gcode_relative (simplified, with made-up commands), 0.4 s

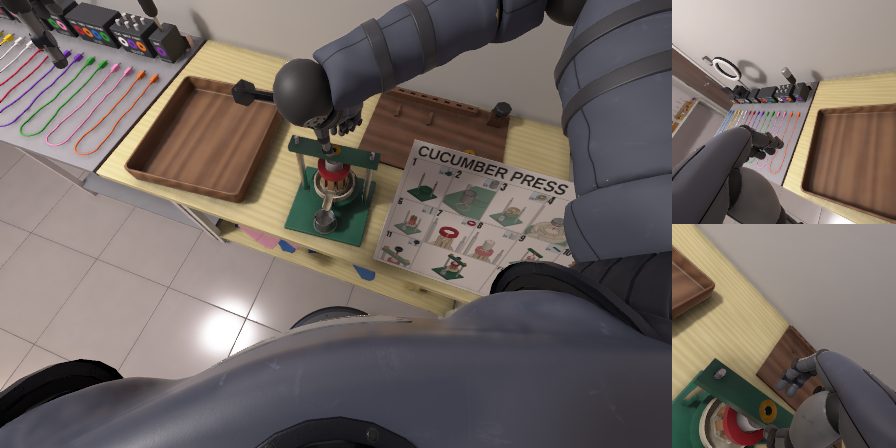R 474 -86 223, -5 -9 -99, 89 -46 0, 40, tips 15 19 124, 23 75 126, 6 74 125, -10 40 66, -22 39 60. L 552 269 430, 1 0 -100, -97 -26 0, 96, tips 15 12 123, 21 -106 124, 4 -106 125, -13 -107 122, -28 -104 102. Base. Head -12 66. Camera 109 -12 656, 40 -8 -91, -21 -98 0

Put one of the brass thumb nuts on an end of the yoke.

T1 G91 G1 X4.4 Y-9.6 Z17.4 A0.0 B-0.1 C9.4 S39.5
